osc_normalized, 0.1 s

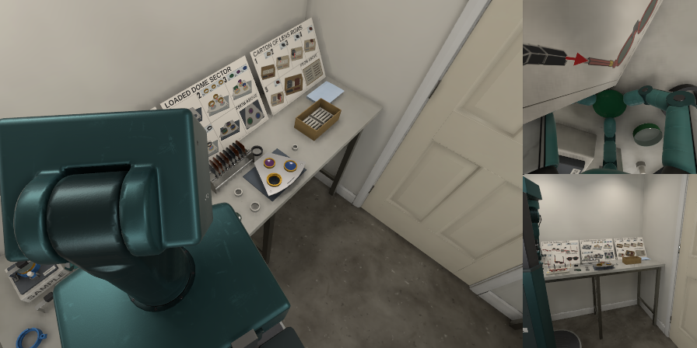R 484 269 4, 0 0 -100, -98 -19 0, 43, tips 0 -31 137, 26 15 136, -25 15 136. Base. Camera -91 -41 965, 48 -30 -82, -51 -86 2

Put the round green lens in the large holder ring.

[-0.001, 0.000, 0.059, 0.000, 0.000, 0.000, 0.62, 0.000, 0.000, 0.000, 0.000, 0.000, 0.000, 0.000, 0.000, 0.000, 0.000, 0.000, 0.000]
